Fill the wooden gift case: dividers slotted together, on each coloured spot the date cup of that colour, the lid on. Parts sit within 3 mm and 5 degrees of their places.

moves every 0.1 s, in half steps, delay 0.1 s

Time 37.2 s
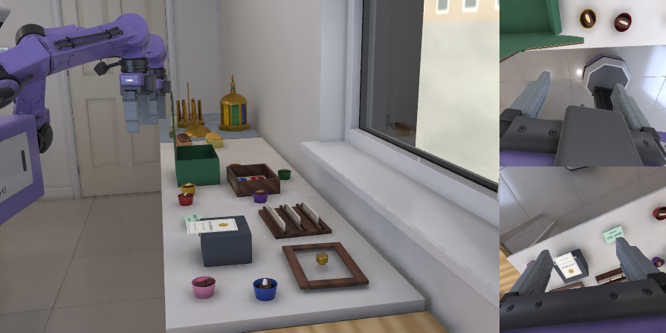C514 R435553557500600500505500600094e377519499 L428565652500600500495500400094e353504617

hold
R499500493500504500500 L500488500
R498500484500512500500 L500468500e500502496
R499500469500524500500 L500438500e500502496
R496500454500536500500 L500410500e500500500
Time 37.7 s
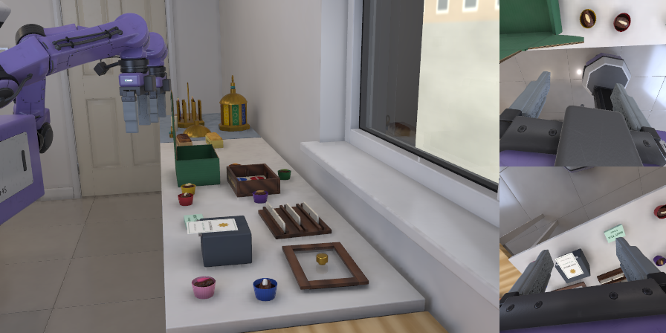C514 R435553556500600500509500600094e377519499 L429563653500600500495500400094e353503617

R498500442500544500500 L498390499e500496509
R496500437500548500500 L500380500e501494522
R497498444500544500500 L497390501e503494528
R496498454500536500500 L499410502
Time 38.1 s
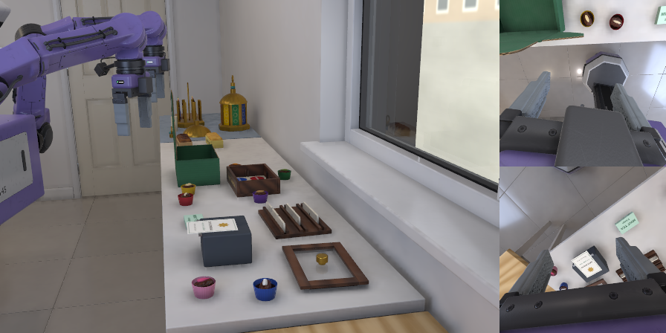C514 R435554547500600500531500595094e375519493 L429546652500600500495500400094e353503617

R499500469499526502500 L499440502
hold
R500500491
hold
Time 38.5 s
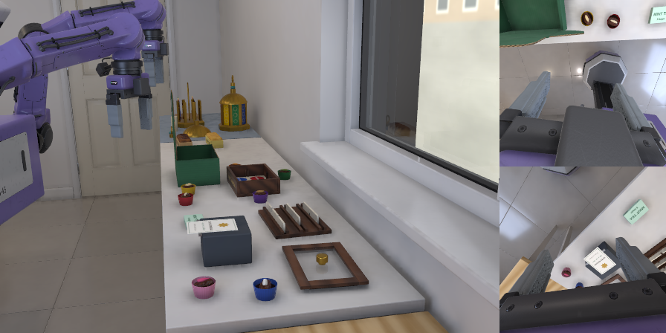C514 R435554542500600500544500590094e373519489 L428537653500600500495500400094e353503621

hold
hold
B500500501
B500500507
B500500518
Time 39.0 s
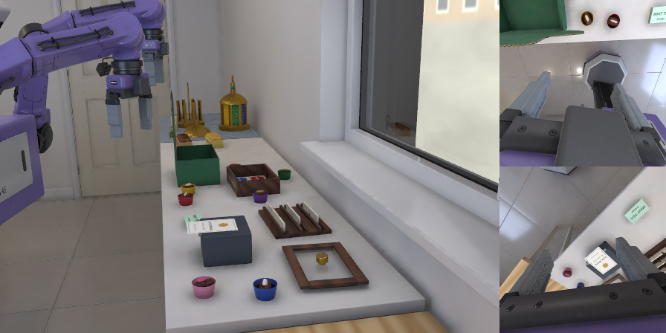C514 R434553542500600500544500590094e373519489 L428536653500600500495500400094e353502621

R499500502 B500500531
R500500504 L498500504 B500500543
R499500506 B500500553
L498500504 B500500562
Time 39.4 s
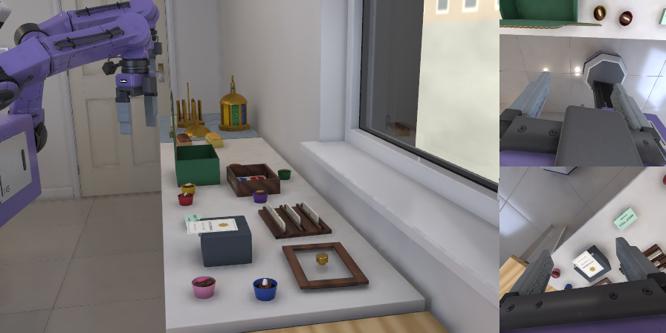C514 R437554554500600500535500594094e380519494 L420536663500600500505500400094e350503624

B500500569
L497500503 B500500575
R499500502 B500500579
B500500581
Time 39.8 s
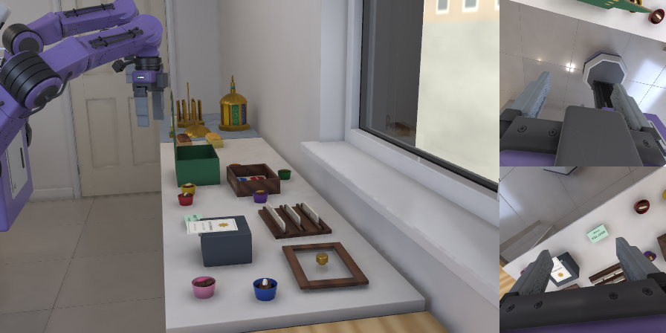C514 R439554580500600500516500599094e394519508 L400536683500600500525500403094e339502630

B500500581
B500500579
B500500575
B500500568
